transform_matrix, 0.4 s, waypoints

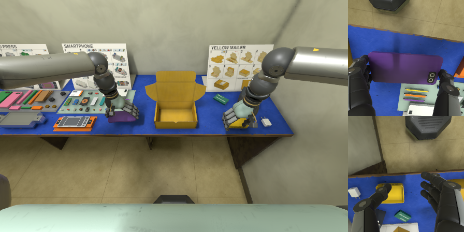R 469 -287 142, 0 0 -100, -2 100 0, 64, tips 0 -42 145, 23 41 146, 0 40 146, -23 40 146. L 570 286 80, 0 0 -100, -7 100 0, 126, tips 0 80 142, 23 -82 142, 0 -82 142, -23 -82 141. Base. Head 0 52. Camera 131 0 640, 61 0 -79, 0 -100 0
right matrix: -1.000 -0.017 -0.003 0.469 -0.017 1.000 0.002 -0.287 0.003 0.002 -1.000 0.142; gripper: 0.064; thumb: 0.000 -0.042 0.145; index: 0.023 0.041 0.146; middle: 0.000 0.040 0.146; ring: -0.023 0.040 0.146
left matrix: -0.998 -0.067 0.000 0.570 -0.067 0.998 0.002 0.286 0.000 0.003 -1.000 0.080; gripper: 0.126; thumb: 0.000 0.080 0.142; index: 0.023 -0.082 0.142; middle: 0.000 -0.082 0.142; ring: -0.023 -0.082 0.141
base: 0.000 0.000 0.000
head: 0.001 0.907

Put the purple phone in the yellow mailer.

right matrix: -1.000 -0.018 -0.002 0.468 -0.018 1.000 0.003 -0.288 0.002 0.003 -1.000 0.142; thumb: 0.000 -0.042 0.144; index: 0.023 0.040 0.146; ring: -0.023 0.041 0.146
left matrix: -0.998 -0.062 -0.003 0.576 -0.062 0.998 0.004 0.203 0.002 0.004 -1.000 0.113; thumb: 0.000 0.061 0.148; index: 0.023 -0.073 0.146; middle: 0.000 -0.073 0.146; ring: -0.023 -0.073 0.145
